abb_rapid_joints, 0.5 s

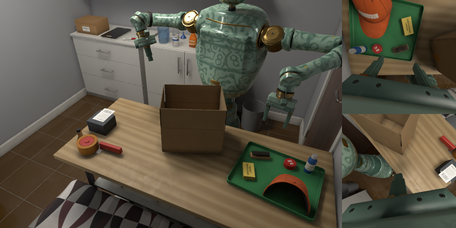R joints 49 82 -32 125 139 -100 -4, 355 -302 351, 10 42 -90, 97 -23 0, 0. L joints 47 99 -60 134 99 -77 63, 309 408 225, 17 -1 -99, 4 -100 2, 79. Torso joints 408. Base. Camera 1260 617 919, -61 -53 -60, -64 77 -2
T_ROB_R: MoveAbsJ [49.3,82.5,-31.9,125.4,139.1,-99.9,-4.2], vmax, fine, tool0;
T_ROB_R: g_MoveTo 0.0;
T_ROB_L: MoveAbsJ [47.1,99.3,-60.2,133.7,99.1,-77.1,63.5], vmax, fine, tool0;
T_ROB_L: g_MoveTo 78.9;
Set_torso [408.3];
Set_base [0.0,0.0,0.0];

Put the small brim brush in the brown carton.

T_ROB_R: MoveAbsJ [49.6,82.4,-31.8,125.4,139.5,-100.2,-3.9], vmax, fine, tool0;
T_ROB_L: MoveAbsJ [57.2,92.7,-74.7,128.8,98.2,-75.7,43.8], vmax, fine, tool0;
Set_torso [406.7];
